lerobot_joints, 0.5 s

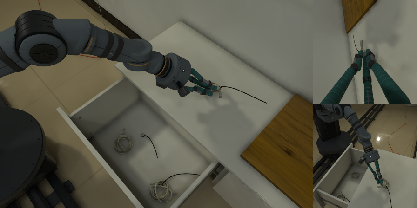R joints 41 -46 73 58 -100 17 -46, 883 -122 359, 76 -20 -62, -52 -75 -40, 12. Torso joints 379. Camera 595 -490 1000, 13 49 -86, 96 -29 -2
{"j1.pos": 41.3, "j2.pos": -46.1, "j3.pos": 73.3, "j4.pos": 58.3, "j5.pos": -99.7, "j6.pos": 17.5, "j7.pos": -46.1, "grip.pos": 10, "t1.pos": 378.7}

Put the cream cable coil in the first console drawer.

{"j1.pos": 43.7, "j2.pos": -48.7, "j3.pos": 68.6, "j4.pos": 63.0, "j5.pos": -99.4, "j6.pos": 18.2, "j7.pos": -46.4, "grip.pos": 5, "t1.pos": 378.7}
